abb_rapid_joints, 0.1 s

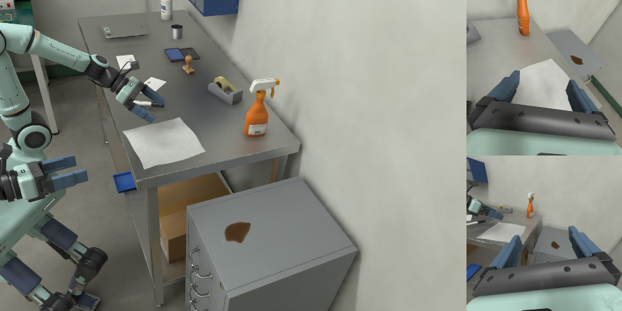R joints -20 -22 -7 136 97 38 28, 286 -35 1063, 58 81 -7, 78 -53 32, 94. L joints 53 -35 8 136 80 30 78, 258 384 968, 83 16 -54, 19 -98 0, 94. Torso joints 182. Camera 818 -549 1714, -21 73 -65, 93 35 9
T_ROB_R: MoveAbsJ [-19.6,-21.7,-6.9,136.3,96.7,37.9,27.7], vmax, fine, tool0;
T_ROB_R: g_MoveTo 94.0;
T_ROB_L: MoveAbsJ [53.3,-34.8,7.9,136.2,80.4,30.3,77.7], vmax, fine, tool0;
T_ROB_L: g_MoveTo 94.0;
Set_torso [181.8];

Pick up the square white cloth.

T_ROB_R: MoveAbsJ [-19.6,-21.7,-7.0,136.3,96.6,37.9,27.8], vmax, fine, tool0;
T_ROB_L: MoveAbsJ [54.1,-29.1,17.1,139.0,98.6,18.7,65.7], vmax, fine, tool0;
